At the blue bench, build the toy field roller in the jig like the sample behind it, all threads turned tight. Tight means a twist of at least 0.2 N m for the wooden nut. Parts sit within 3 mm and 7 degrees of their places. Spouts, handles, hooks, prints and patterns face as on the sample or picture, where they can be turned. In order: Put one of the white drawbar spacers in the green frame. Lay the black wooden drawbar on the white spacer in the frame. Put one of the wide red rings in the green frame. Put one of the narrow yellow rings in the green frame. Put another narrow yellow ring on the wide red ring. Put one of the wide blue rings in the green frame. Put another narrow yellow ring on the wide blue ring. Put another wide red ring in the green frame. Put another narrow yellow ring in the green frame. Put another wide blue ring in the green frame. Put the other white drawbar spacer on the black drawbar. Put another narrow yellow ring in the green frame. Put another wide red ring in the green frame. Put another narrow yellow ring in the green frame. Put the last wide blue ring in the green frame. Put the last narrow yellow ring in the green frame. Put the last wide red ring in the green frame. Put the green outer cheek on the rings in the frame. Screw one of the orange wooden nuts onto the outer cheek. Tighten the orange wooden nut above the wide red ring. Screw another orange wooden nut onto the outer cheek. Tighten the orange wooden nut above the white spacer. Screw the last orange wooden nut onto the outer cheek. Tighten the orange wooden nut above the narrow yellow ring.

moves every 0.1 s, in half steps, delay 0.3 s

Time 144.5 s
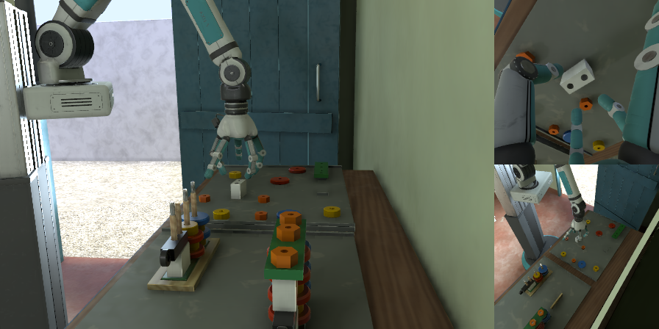C513 R492572541500600500596500471067t500459646i612464630m524534646r476533646l387463629e438423550

hold
hold
R499498498
R498498497
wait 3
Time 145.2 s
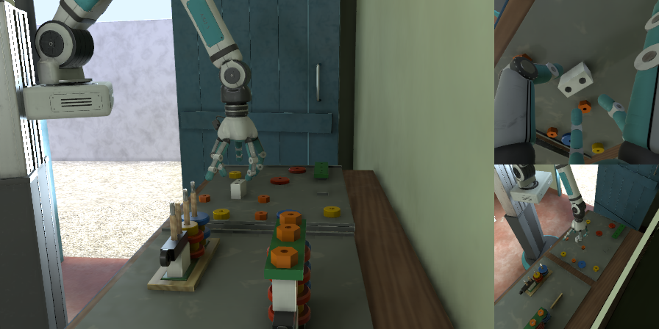C513 R492572541500600500596500471067t500459646i612464630m524534646r476533646l387463629e439423550

R499506498t500503500m498497500r502497500
R499514498t500506500m496495500r504494500
R499516498t500509500m494492500r506492500
R497514499t500510500m494491500r506491500
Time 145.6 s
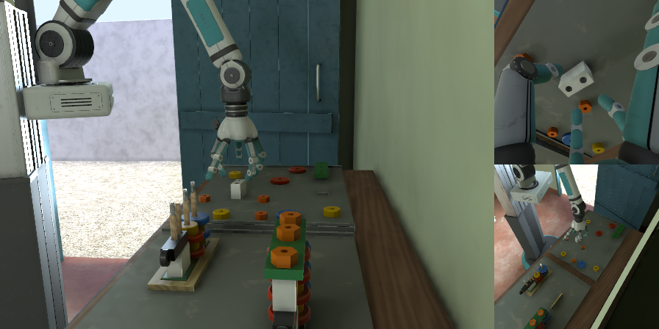C513 R492573541500600500596500471066t500459646i612464630m524533646r476533646l387463629e439423550

R497512499t500511500m493490500r507491500
R497512499t500511500m493490500r507491500
R497510499t500511500m493491500r506492500
R499508498t500503499m498497499r502497499l501500501
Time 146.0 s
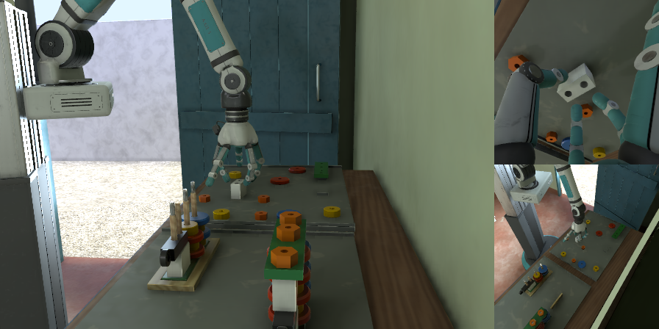C513 R492576541500600500596500471045t500469646i612464630m518525647r482524647l387463629e441425550

R499506498t500499500l500500501
R497506499t500504498m498496498r502496498l501500501
Rt500509496i497501502m496494497r504494497l504501504
Rt500512494i494502505m495492496r505492496l507502506
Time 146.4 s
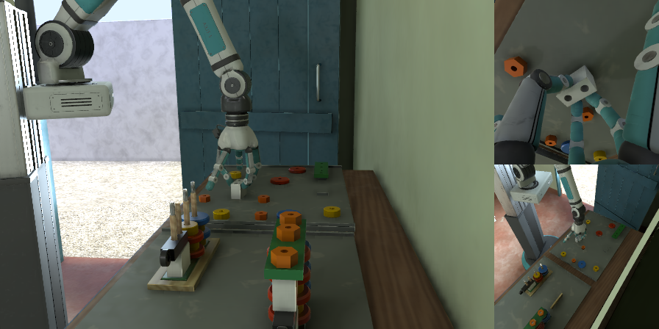C513 R492579540500600500596500471028t500477646i612464630m512518646r488518646l387463629e443427549

Rt500511495i492502506l508503506
Ri495502504m496492496l506502505
Ri497501502l506502505
R500494500m497492496r503492496l506502504
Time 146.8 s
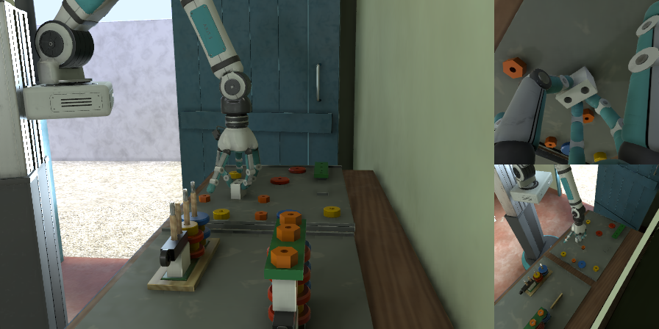C513 R492579540500600500596500471024t500479646i604466637m511517646r489517646l394465635e443427549

R499478498
R496458490
R490444466500498500500i503499498m498492497r502492497l504502503
R485438436l506502503
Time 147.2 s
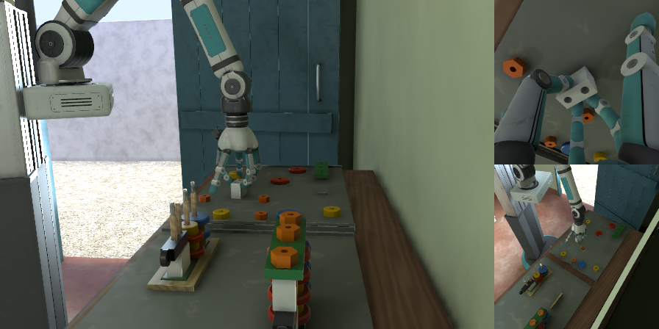C513 R492578540500600500596500471024t500479646i597469642m511517646r489517646l401468640e443427549

R483444414500496500500
R481452403l502500501
R482456400500496500500l503501501
R480456401498496501500
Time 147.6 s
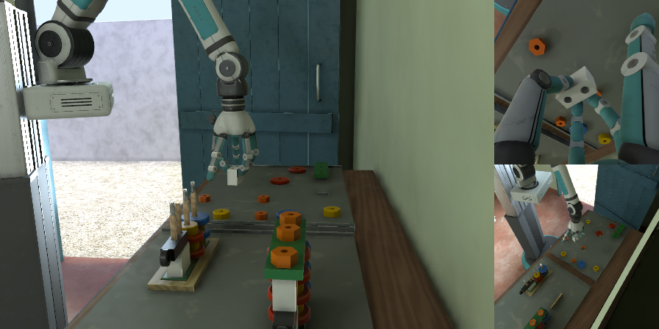C513 R490566530500600500596500472024t500479646i598468642m511516646r489516646l406470643e435420547

R480456401498496501500
R480458401498496501500
R480458401500496500500
R480456401500496500500m499491496r501491496l501500500
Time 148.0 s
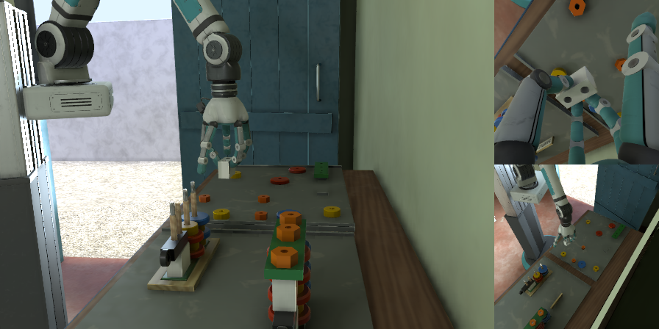C513 R485556506500600500597500476024t500479646i598468641m511516646r489516646l410471645e426416537

R479460400498496501500
R478466398498496501500
R480472397498496501500
R480476397498496501500
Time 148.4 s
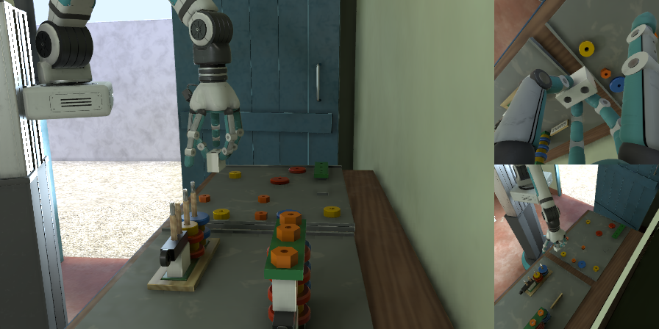C513 R482547486500600501598500478024t500479646i598468641m511516646r489516646l411471645e422416531

R480482397499496498500t500511494m499492497r501492497
R479488395499496498500
R477494394498496501500
R479498395498496501500
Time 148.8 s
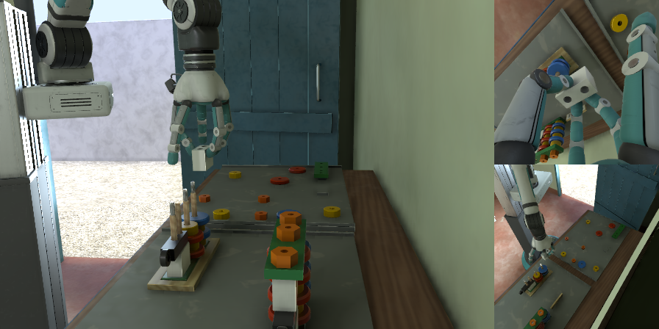C513 R477542460500600501598500482024t500479646i598468641m511516646r489516646l411471645e419420519

R479498400499496498500
R481500406499496498500
R484506430
R489510457498498501500
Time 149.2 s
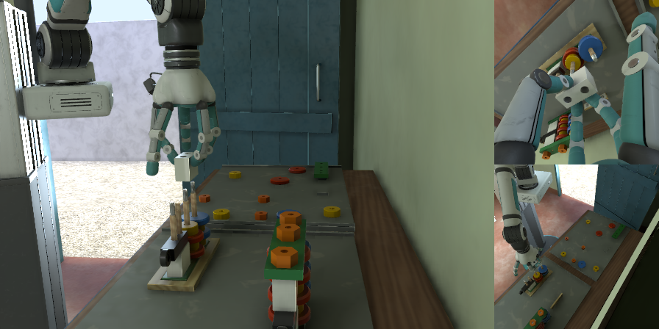C513 R473541439500600501599500485024t500479646i598468641m511516646r489516646l411471645e419427510

R495506482
Rm500491497r500492497
hold
hold
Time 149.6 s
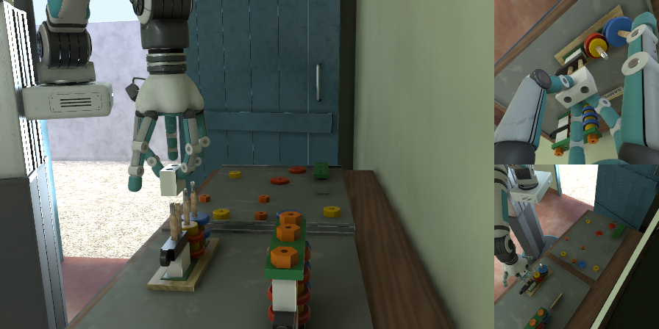C513 R470543425500600501599500487024t500479646i598468641m511516646r489516646l411471645e419436501

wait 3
R498498504
hold
R499496503
Rt500512494r499491497
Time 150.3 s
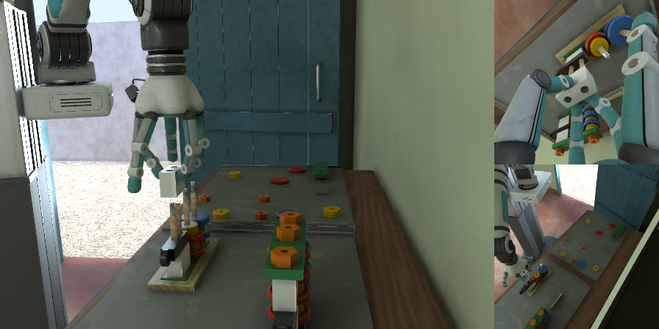C513 R471543425500600500599500487024t500479646i598468641m512516646r489516646l411471645e419436501

R499500503
R500508500500502500500
R502516499500504500500
R500522500
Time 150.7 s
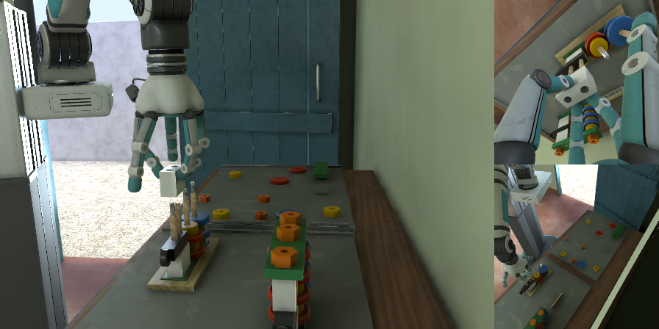C513 R471543425500600500599500487024t500479646i598468641m512516646r489516646l411471645e419436501

R499526503
R498526501
R498524501
R498516501
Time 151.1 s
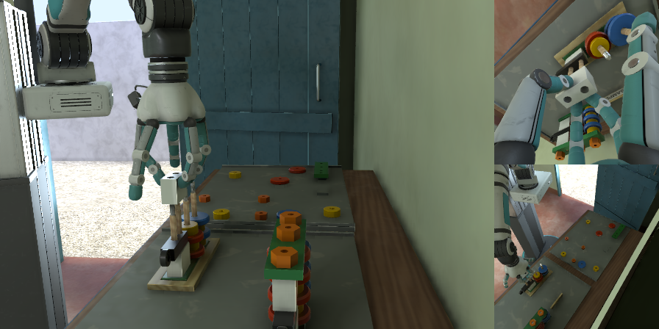C513 R471547425500600500599500485024t500479646i598468641m512516646r488516646l411471645e420439500

hold
hold
hold
R499506503
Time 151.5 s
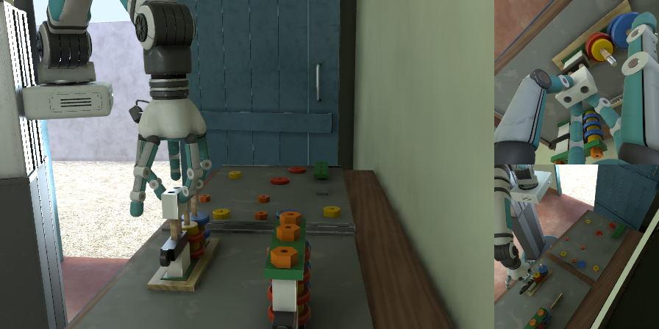C513 R471552425500600500599500485024t500479646i598468641m512516646r488516646l411471645e421441499

R499518503
R498528501m501491497r499492498
R498532501
R498528501
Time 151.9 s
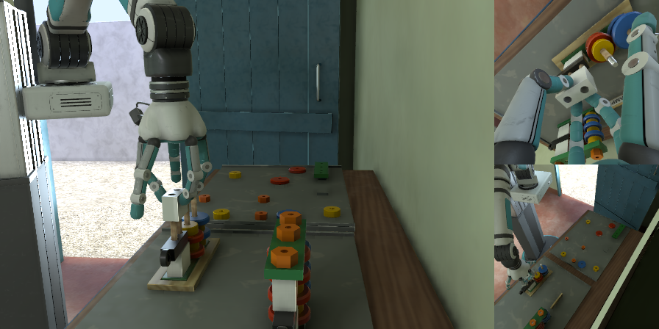C513 R471554425500600500599500485024t500479646i598468641m512516646r488516646l411471645e421442498

R498518501
R498510504
hold
hold
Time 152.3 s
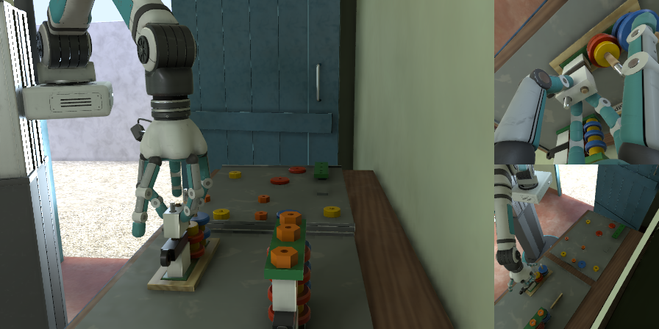C513 R471560424500600500599500485024t500479646i598468641m512516646r488516647l411471645e422444497

hold
R498498501t500506497i501500499m500496498r499496498
Rt500499500i501500500m500499500r500499500
Rm501500500r500501500
R498496501m501501500r499501500
R499478503t500500499m501501500r499501500
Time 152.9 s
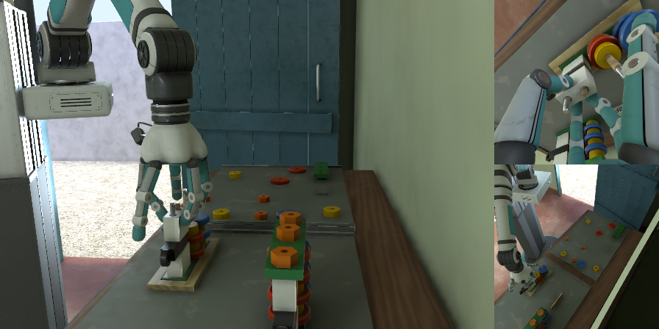C513 R471561425500600500599500485025t500479646i598468641m512516646r488516647l411471645e422445497

R501458509t500499500m502502500r498501500l498500499
R501454539t500495500i502499499m504505500r496505500l496499498
R506464572t500491500i508497494m505507500r494507500l486496493
R509484596t500489500i509497493m506509500r493509500l486495492
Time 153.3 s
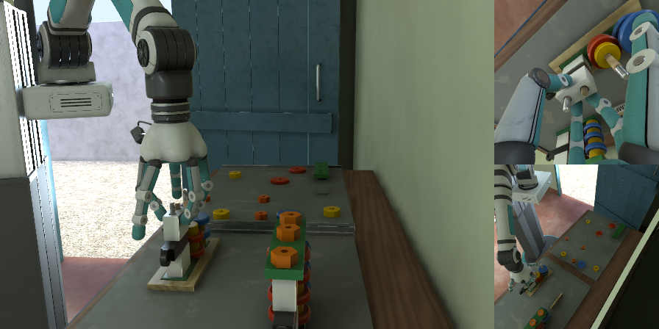C513 R471558425500600500599500485028t500476646i599468641m513517647r488518647l411471645e422442498

R508506606t500489500m507510500r493510500l484495490
R509514608t500494500i507498494l489496491
R509514608i506498495l492497493
R509514608
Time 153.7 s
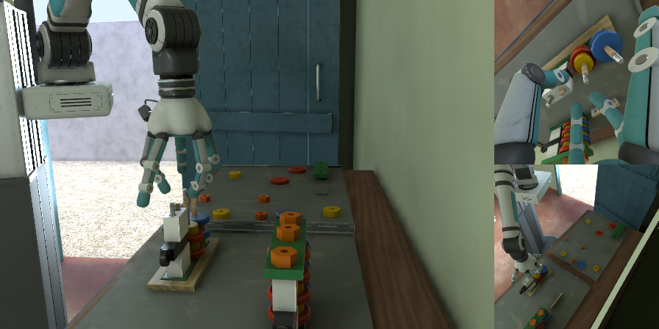C513 R473553441500600500599500485048t500466646i606466635m518525646r482525647l398467638e421430508

R510514610l497499498
R510514610
R508514609i501499499
R508514609
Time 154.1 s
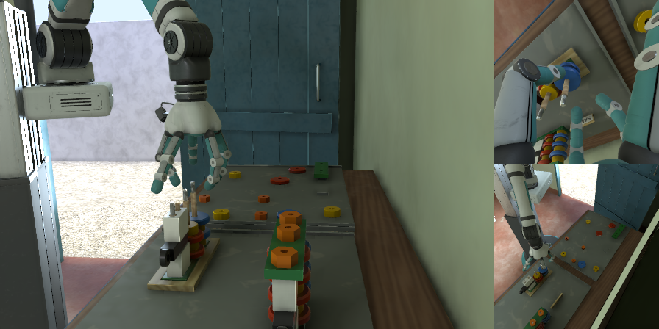C513 R475556462500600500599500485060t500462646i612464630m522531647r478531647l389464630e422424516

R509514608
R509514608i501500499
R509514608
R509514608
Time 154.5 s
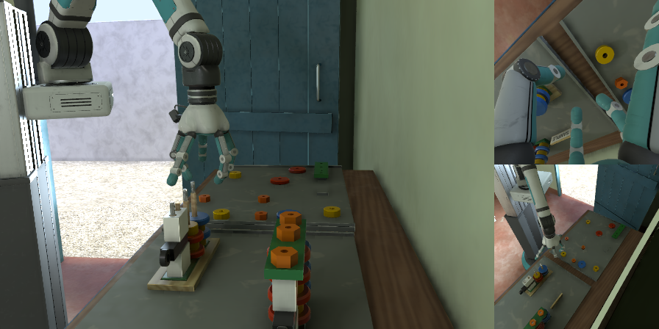C513 R477560487500600500599500485060t500462646i612463630m522531647r478531647l387463629e424419527

R509514608
R508514606
R508514606
R508516609
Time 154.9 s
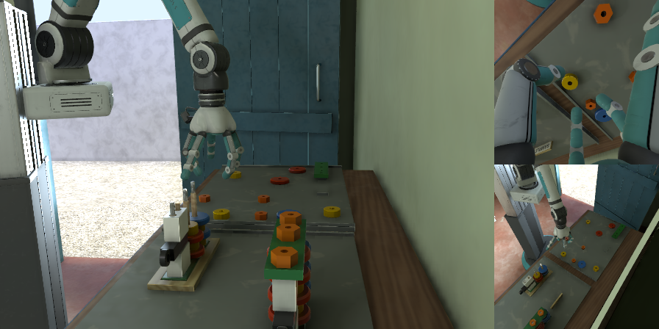C513 R479563511500600500599500485060t500462646i611464631m522531647r478531647l387463629e427417537

R508516609i502499498
R508514606
R508514606
R508514606i501500499
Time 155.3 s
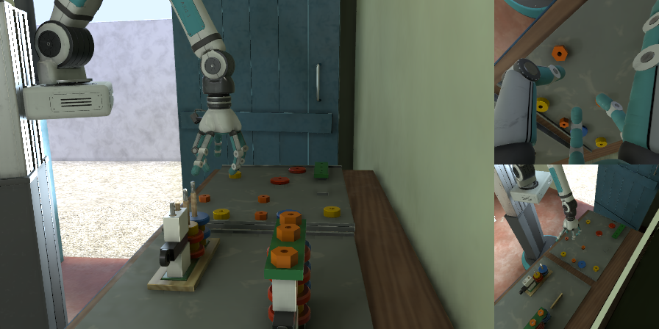C513 R482567535500600499599500485060t500462646i611464631m522531647r478531647l387463629e431417548

R511514607
R511514607
R510514605
R508514602
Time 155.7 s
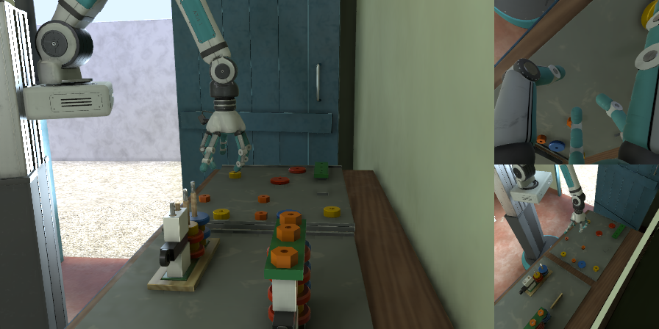C513 R484570559500600499599500485060t500462646i613463629m522531647r478531647l387463629e435418560

R508516595
R505522568
R503524538
R501514513
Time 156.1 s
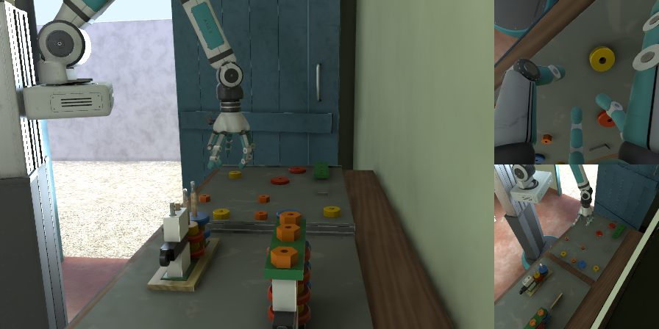C513 R486574583500600499599500485060t500462646i611464631m522531647r478531647l387463629e438422573

R498502501
hold
R499498498
hold
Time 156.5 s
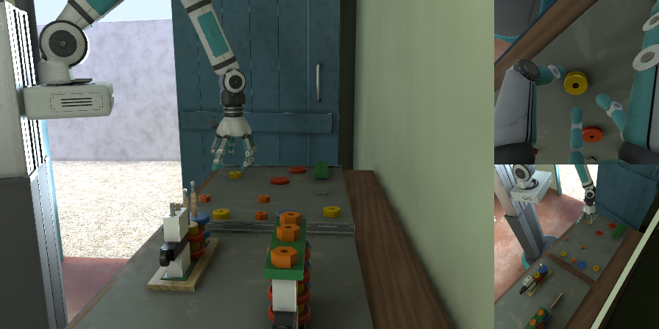C513 R487579594500600500599500485060t500462646i611464631m522531647r478531647l387463629e440426580

hold
R500498496
R498498494
hold
hold
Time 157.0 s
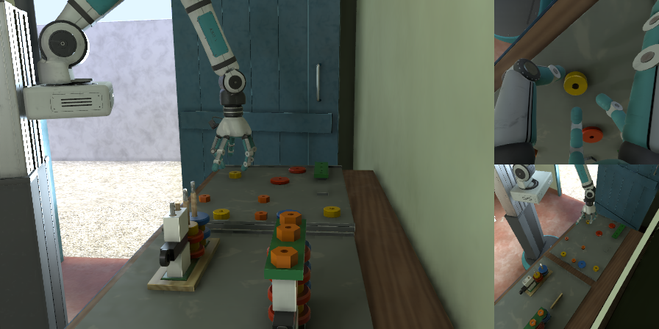C513 R487579594500600500599500485060t500462646i611464631m522531647r478531647l387463629e440426580

hold
R498514497t500503500m498497500r502497500
R498528497t500507500m496495500r504494500
R499526498t500509500m494492500r506492500
R499518498t500510500m493491500r507491500
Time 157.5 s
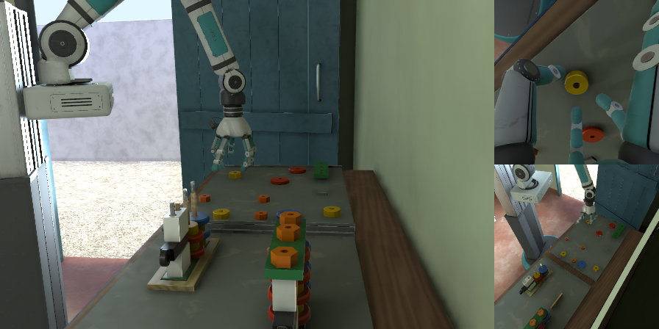C513 R487579593500600500599500485060t500462646i611464631m522531647r478531647l387463629e440426579

Rt500506500m497496500r503496500
Rt500504499i501500499m498497499r502497499l501501501
Rt500501500i502499498m499499500r501499500l500500499
Rt500501500m497496500r503496500l499500499
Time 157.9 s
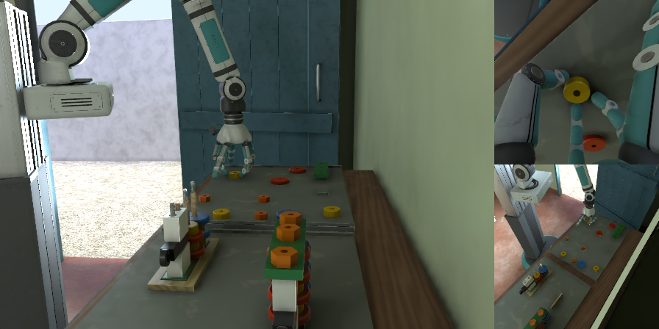C513 R487584593500600500599500485042t500471646i611464631m517524647r483523647l387463629e444430580

Rt500502499i502499498m499498499r501498499l499500500
R499496498t500506497i498501501m497496497r503496497l503501503
R498480497t500509496i494502505m496495497r504495497l506502505
R498460489i494502505m496495497l508503507
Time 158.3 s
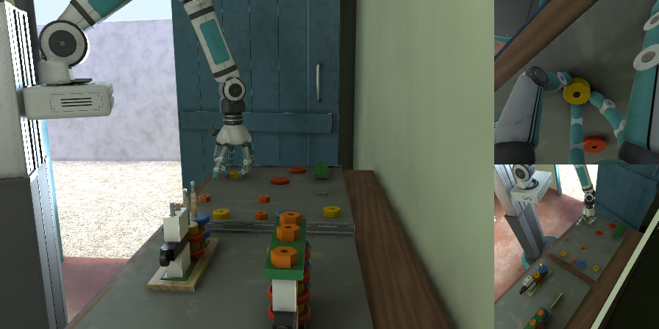C513 R487584593500600500599500485036t500474647i612464630m515521647r485521647l388464629e444430580

R496450460500502500500i494502505l506502505
R493450429i494502505m496494497l504501503
R490460409500502500500i494502505
R490472398i494502504l502500501
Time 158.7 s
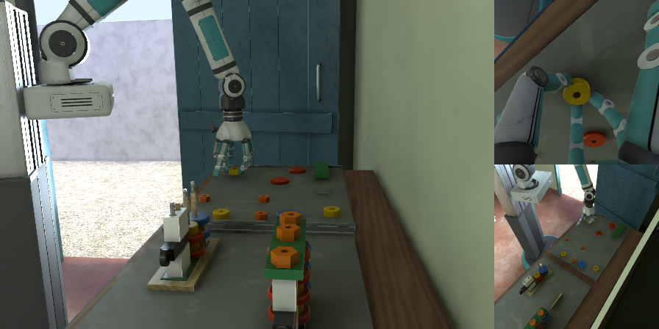C513 R487580592500600500599500485034t500475646i608465633m515521646r486520646l395466636e441427579

R490478395i494502504r503494497
R488478396500502500500l502501501
R488476396i495502503l503501502
R490476395l504502502
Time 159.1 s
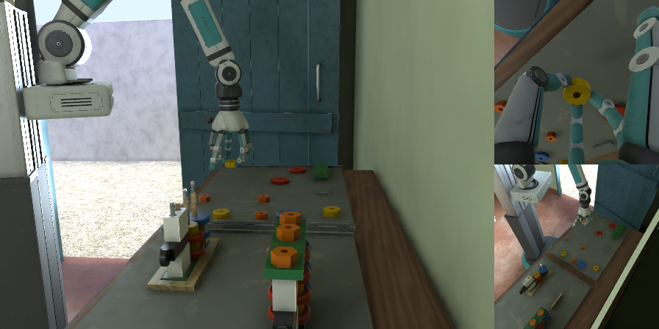C513 R485571571500600500599500484034t500476646i600468640m515521646r486520646l400467640e435419565

R488478396497502499500
R488478396i497501501r504495497l503501502
R488476396498502501500l504501502
R488476396i497501501
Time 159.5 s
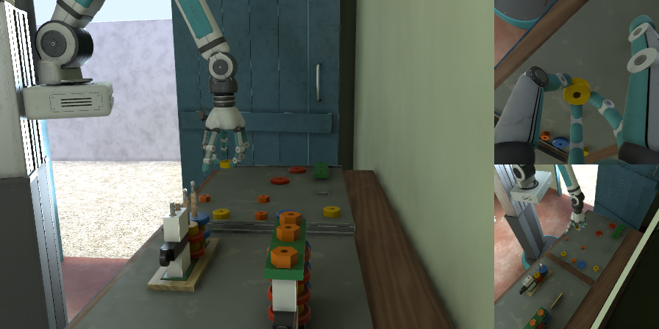C513 R483566548500600501599500483034t500475646i595469643m515521646r485520646l404469642e430416553

R490476395498502501500i497501501l502501501
R488478396l502501501
R488478396499502498500
R488476396
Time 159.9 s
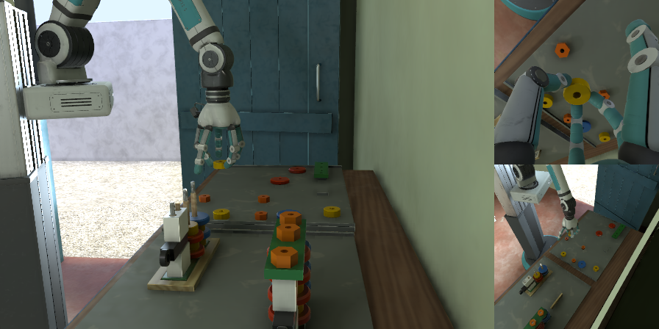C513 R481562527500600501598500482034t500475646i591470644m515520646r486520646l408470644e427415545

R488476396498502501500
R490476398
R488478399498502501500
R488478399
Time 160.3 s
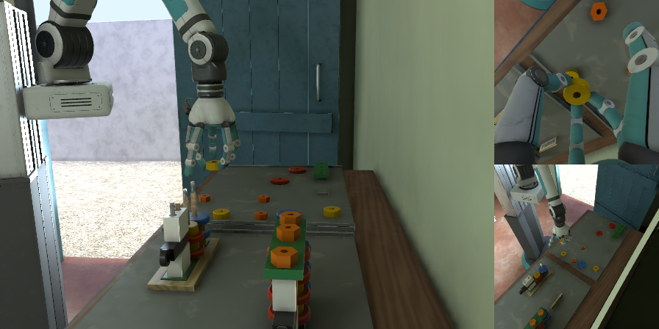C513 R479556501501600501598500480034t500475646i589471645m515520646r486520646l409471645e422415533

R490476398499502498500
R490476398
R489478400498502501500
R489482408
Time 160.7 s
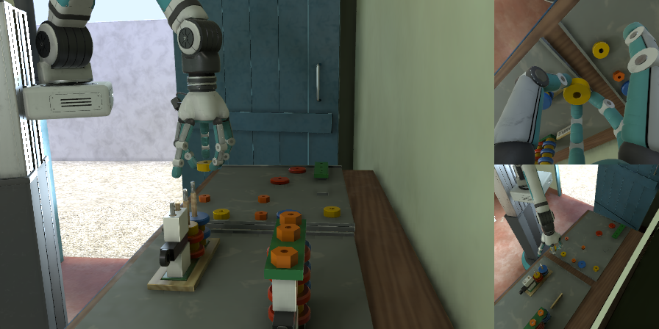C513 R477552481500600501598500479034t500475646i589471645m515520646r486520646l409471645e421418526

R492492432
R495500458
R495502482499502498500
hold
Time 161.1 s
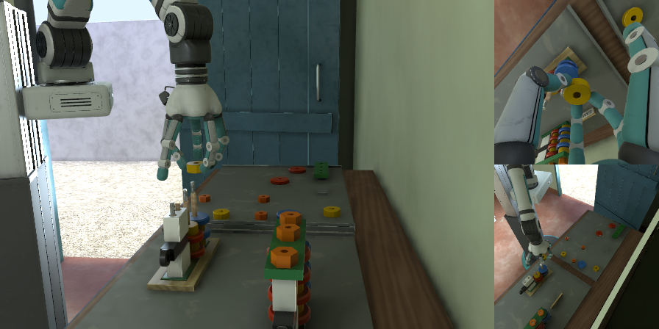C513 R475548458500600501597500478034t500475646i589471645m515520646r486520646l409471645e420422517

hold
R499498503498500501500
hold
hold
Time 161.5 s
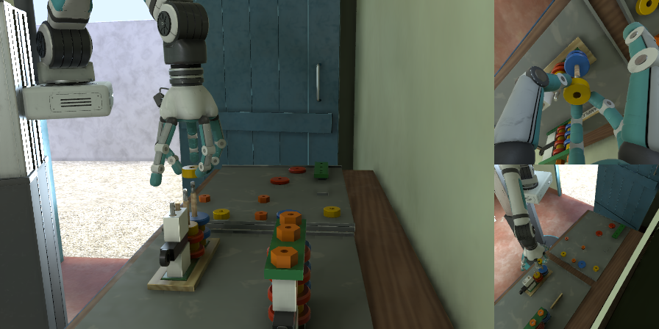C513 R474548452500600500597500477034t500475646i589471645m515520646r486520646l409471645e420425514

R498496501
hold
R498502501
R497512502
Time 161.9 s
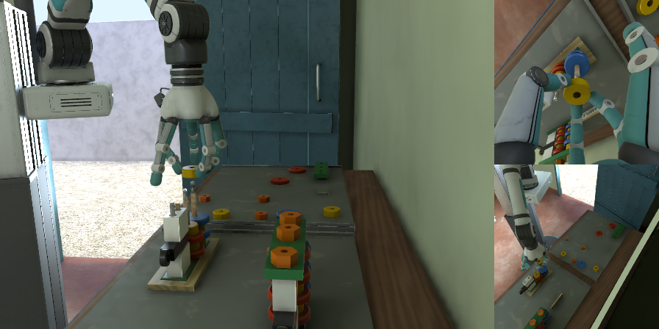C513 R474548452500600500597500477034t500475646i589471645m515520646r486520646l409471645e420425514

R497520502
R499522503
R499524503m497494498r502495498l502500500
R497530502
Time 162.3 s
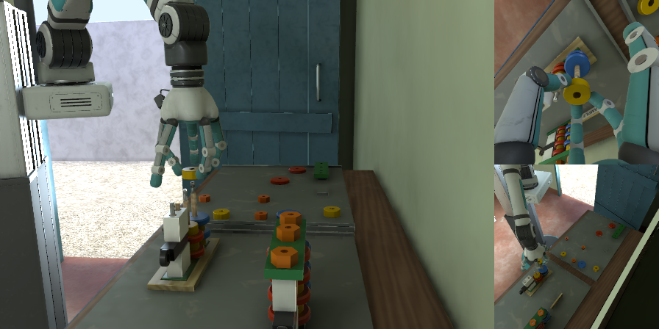C513 R474550452500600500597500477034t500475646i589471645m515520646r486520646l409471645e420425513

R498540501
R498550501
R498548501
R498538501
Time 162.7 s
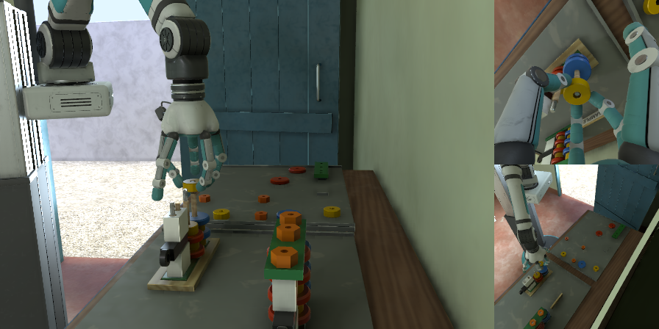C513 R474557452500600500597500477034t500475646i589471645m515520646r486520646l411471645e423429511

R498522501
R497508502
hold
hold
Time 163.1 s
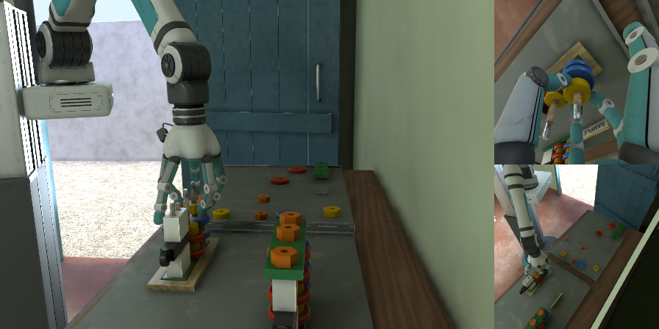C513 R474566452500600500597500477034t500475646i589471645m515520646r486520646l411471645e425434508

R499498503
Rm496494497r503495498
hold
R498498504
R499498506
hold
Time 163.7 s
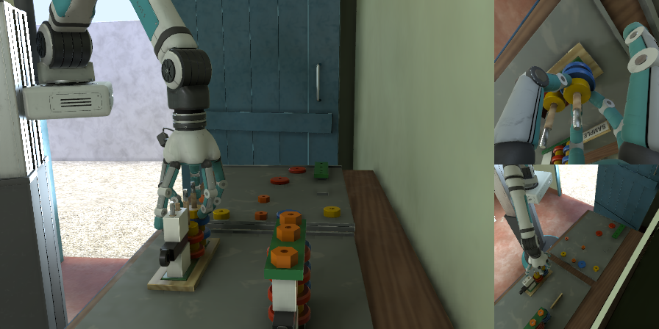C513 R474568452500600500597500477034t500475646i589471645m515520646r485520646l411471645e425434508

hold
Rt500506497m497495497r503496498
Rt500503499m499498499r501498499
Rt500499500m501500500r500501500
